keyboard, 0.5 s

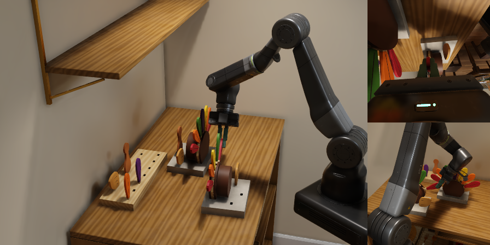R 130 900 1648, -12 84 -53, 98 0 -22, 7. Base. Camera 1046, -1 44 90, 100 2 0

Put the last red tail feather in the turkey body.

> a2 f5 s10 x7
